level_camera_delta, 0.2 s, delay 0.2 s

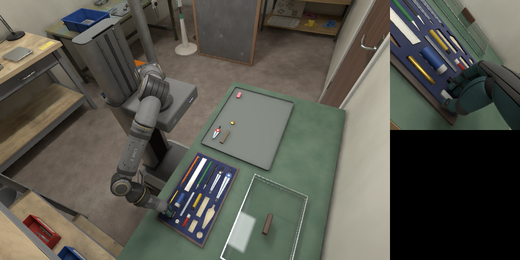R -200 771 221, 0 100 0, 90 0 -43, 18, tips 12 24 104, 18 55 105, 3 54 105. Base. Camera 799, -8 79 61, 99 11 0

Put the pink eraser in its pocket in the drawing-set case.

R527473523500500500507t500496500i500504500m500504500 B500500500
